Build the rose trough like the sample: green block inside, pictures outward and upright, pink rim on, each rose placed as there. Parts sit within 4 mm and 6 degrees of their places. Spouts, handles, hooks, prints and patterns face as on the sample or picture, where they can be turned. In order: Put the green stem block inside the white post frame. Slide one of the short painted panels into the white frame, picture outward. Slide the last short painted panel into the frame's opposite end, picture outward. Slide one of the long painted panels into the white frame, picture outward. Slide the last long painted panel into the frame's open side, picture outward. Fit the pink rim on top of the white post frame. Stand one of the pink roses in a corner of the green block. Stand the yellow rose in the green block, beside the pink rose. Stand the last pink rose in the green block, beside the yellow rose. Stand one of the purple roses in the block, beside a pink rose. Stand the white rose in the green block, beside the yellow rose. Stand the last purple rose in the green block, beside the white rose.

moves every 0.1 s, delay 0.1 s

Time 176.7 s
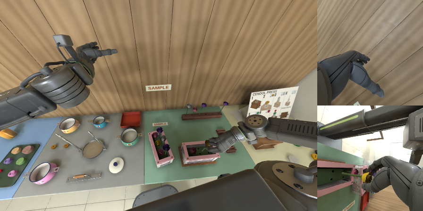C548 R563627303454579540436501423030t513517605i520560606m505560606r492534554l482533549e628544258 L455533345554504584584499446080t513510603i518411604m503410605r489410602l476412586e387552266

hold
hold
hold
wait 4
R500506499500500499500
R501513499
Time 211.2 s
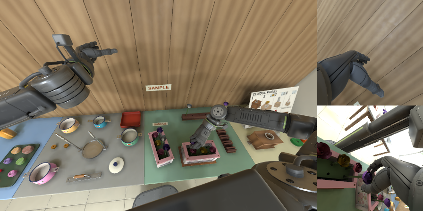C548 R548637311464592515459499409043t513512604i520568605m505567605r492534554l483533549e620564283 L456533345554503584584499446080t513510603i518411604m503410605r489410602l476412586e387552266

hold
Rm500501501
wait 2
R500489499t500499500
R500478500
R501463504500504500500
R501455509500508500500
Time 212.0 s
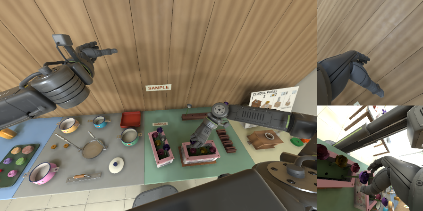C548 R548632311464592516458499409047t513510604i520569606m505569606r492534555l482533550e621562282 L456533345554503584584499446080t513510603i518411604m503410605r489410602l476412586e387552266

R502454517500514501500
R503460525500518501500
R505469533500521501500
R506475538500522501500
R506481540500522502500
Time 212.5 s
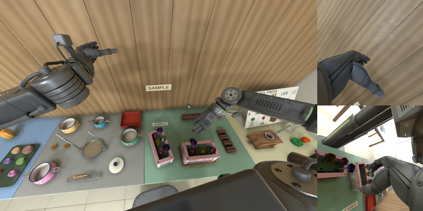C548 R549614322469592524438499422047t513510604i520569606m505569606r492534555l482533550e623556278 L456533345554503584584500446080t513510603i518411604m503410605r489410602l476412586e387552266

R506485542501522502500
R506490543501522501500
R506493544501522501500
R506497544501522501500
R506500544501522501500
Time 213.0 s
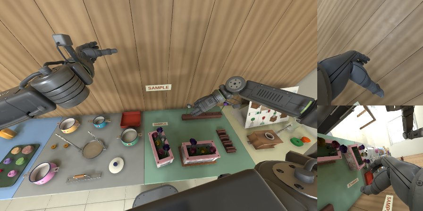C548 R553609344477591534413497450047t513510604i520569606m505569606r492534555l482533550e621558282 L456533345554503584584499446080t513510603i518411604m503410605r489410602l476412586e387552266

R505504544502522500500
R505506544502522500500
R505510543502522500500
R505514542502522501500e489509517
R504520540502523500500
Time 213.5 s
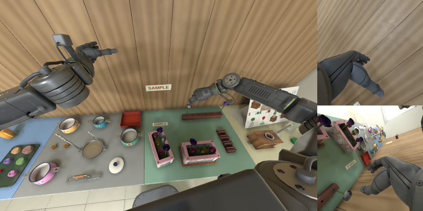C548 R555612362488591540402496479047t513509604i520569606m505569606r492534555l482533550e618562287 L456533345554503584584499446080t513510603i518411604m503410605r489410602l476412586e387552266

R504524537502522500500
R503531532502521500500
R502535526502519500500
R500537517502514500500
R499535509501509499500
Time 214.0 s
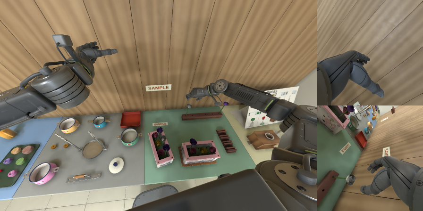C548 R557625378501590543401495511047t513509604i520569606m505569606r492534555l482533550e613567294 L456533345554503584584499446080t513510603i518411604m503410605r489410602l476412586e387552266

R499528502501504499500
R499519498
R499510498
R499504498
hold
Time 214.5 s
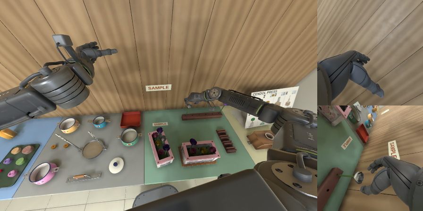C548 R557635380503590544401496516047t513509604i520569606m505569606r492534555l482533550e610572296 L456533345554503584584500446080t513510603i518411604m503410605r489410602l476412586e387552266

hold
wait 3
R499504499
R499510498499501500500
R499515498
R499516498
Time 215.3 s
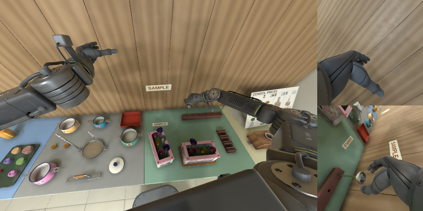C548 R557637379504590543401496517047t513509604i520569606m505569606r492534555l482533550e609573296 L456533345554503584584499446080t513510603i518411604m503410605r489410602l476412586e387552266

R499514498
R499509498
R499505498
hold
hold
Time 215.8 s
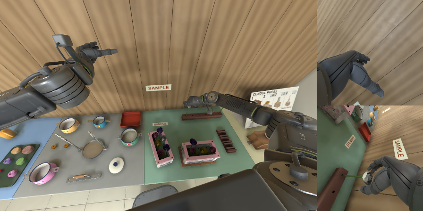C548 R557642379504590543402496517047t513509604i520569606m505569606r492534555l482533550e608576296 L456533345554503584584499446080t513510603i518411604m503410605r489410602l476412586e387552266

hold
Rt500503500i500497500m500497500
Rt500505500i500495500m500495500
Rt500505500i500495500m500495500
Rt500505500i500495500m500494500
Rt500504500i500494500m500494500
Rt500504500i500494500m500494500
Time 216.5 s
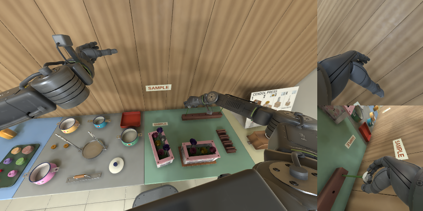C548 R557642379504590543402496517036t513515604i520563606m505563606r492534555l482533550e608576296 L456533345554503584584499446080t513510603i518411604m503410605r489410602l476412586e387552266

Rt500504500i500494500m500494500
Rt500501500i500498499m500498499
Rl500500499
Rr500500499
hold
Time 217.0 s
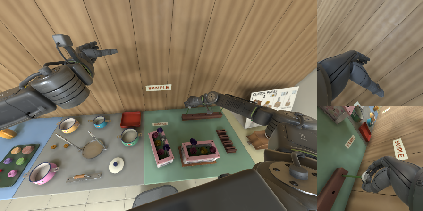C548 R557642379504590543402496517030t513517605i520559605m505559605r492534555l482533549e608576296 L456533345554503584584499446080t513510603i518411604m503410605r489410602l476412586e387552266

hold
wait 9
R500491499
R500481498
R500467498
R500457496501498500500e509480498
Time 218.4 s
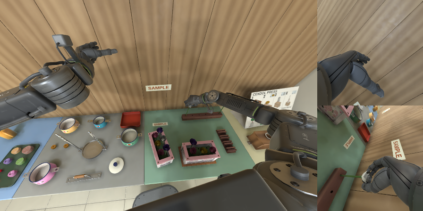C548 R557639379504590543401496517030t513517605i520559605m505559605r492534554l482533549e609575296 L456533345554503584584499446080t513510603i518411604m503410605r489410602l476412586e387552266

R500451490501493500500
R501450481501487499500
R502455471500482499500
R503461464500479499500
R504469458500479499500
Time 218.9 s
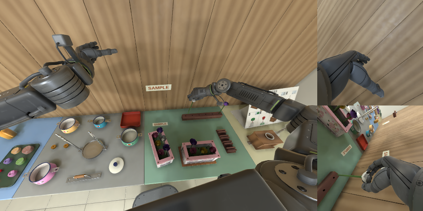C548 R557618372498590544400497501030t513516605i520559605m505559605r492534554l482533549e615565291 L456533345554503584584499446080t513510603i518411604m503410605r489410602l476412586e387552266

R504475454501478499500
R504481451501478499500
R504485450501478499500
R503489449500478499500
R503492449500478499500
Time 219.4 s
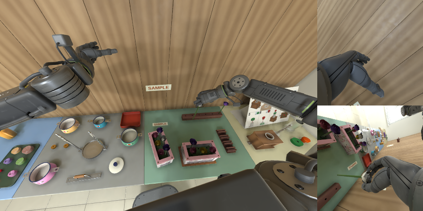C548 R559608352485589544405500468030t513516605i520559605m505559605r492534554l482533549e622556280 L456533345554503584584500446080t513510603i518411604m503410605r489410602l476412586e387552266

R504495448500478500500
R504498447501478500500
R504502448501478500500
R504506448501479499500
R503510451500480499500e504491481
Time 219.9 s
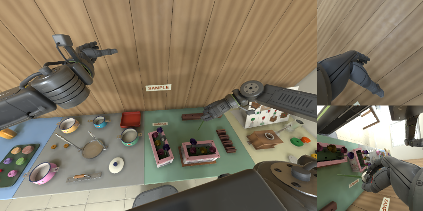C548 R561607329472588538421502439030t513516605i520559605m505559605r492534554l482533549e626547269 L456533345554503584584500446080t513510603i518411604m503410605r489410602l476412586e387552266

R503514455500482500500e502492485
R502519464500486500500e501495492
R502523473500491500500e500499497
R501520484500495500500
R500516492
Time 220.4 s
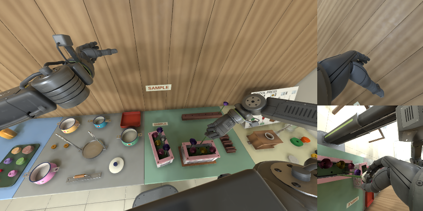C548 R562615313465588532436503423030t513516605i520559605m505559605r492534554l482533549e627543263 L455533345554503584584499446080t513510603i518411604m503410605r489410602l476412586e387552267

R500509497
hold
hold
R499500499
hold
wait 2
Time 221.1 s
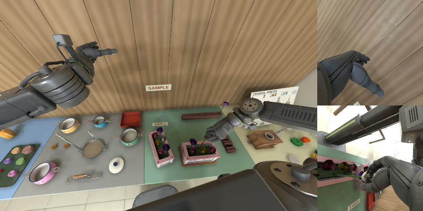C548 R562618312465588532437502422030t513516605i520559605m505559605r492534554l482533549e627544263 L456533345554503584584499446080t513510603i518411604m503410605r489410602l476412586e387552266

R498505498
R498512497
R498517497500500499500
R498519497
R499516498
R499512499
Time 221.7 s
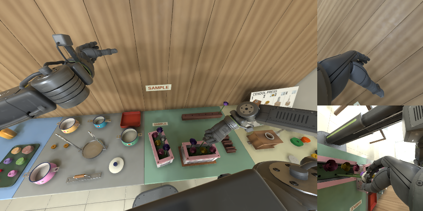C548 R562624311465588531437503422030t513516605i520559605m505559605r492534554l482533549e627546266 L455533345554503584584499446080t513510603i518411604m503410605r489410602l476412586e387552266

R500506499
hold
R499500498
hold
hold
hold
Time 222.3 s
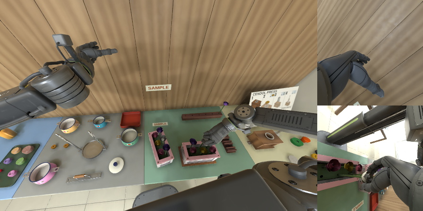C548 R561627311465588532437503422030t513516605i520559605m505559605r492534554l482533549e627548267 L456533345554503584584499446080t513510603i518411604m503410605r489410602l476412586e387552266

hold
R499507499500500499500
R498514500499500499500
R497519501498500498500
R497519502498500498500
R497516501499500498500
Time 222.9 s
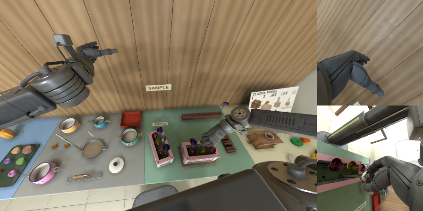C548 R561632312467589530437503422030t513516605i520559605m505559605r492534554l482533549e626550269 L455533345554503584584499446080t513510603i518411604m503410605r489410602l476412586e387552266

R498512500
R499506498500500499500
R499502498
hold
hold
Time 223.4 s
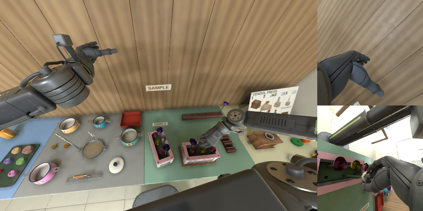C548 R560637312468590529437503422030t513516605i520559605m505559605r492534554l482533549e625553272 L456533345554503584584500446080t513510603i518411604m503410605r489410602l476412586e387552266

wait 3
Rt500501500
Rt500499500i500501500m500501500
Rt500498500i500502500m500502500
Rt500497500i500503500m500503500
Rt500497500i500504500m500505500
Rt500495500i500507500m500508500r500500501l500500501
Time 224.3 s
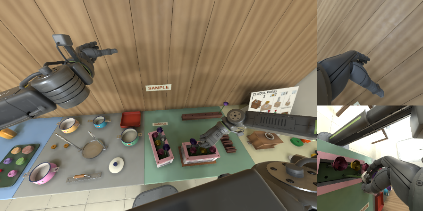C548 R560637312468590529437503422034t513514605i520561605m505561605r492534554l482533549e625553272 L456533345554503584584499446080t513510603i518411604m503410605r489410602l476412586e387552266

hold
Ri500504500
hold
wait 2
R500490499i500501500m500501500
R500479500500501500500
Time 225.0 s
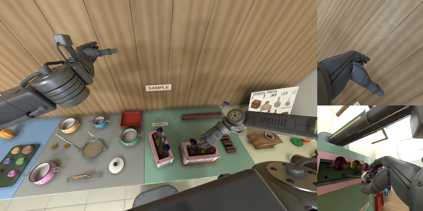C548 R560636312468590529437503422046t512510605i520568605m505568605r492534555l482533550e625553272 L456533345554503584584499446080t513510603i518411604m503410605r489410602l476412586e387552266

R504464504500504500500
R508455509500508500500
R514456515500513500500
R519463520500518500500
R522472525500521500500
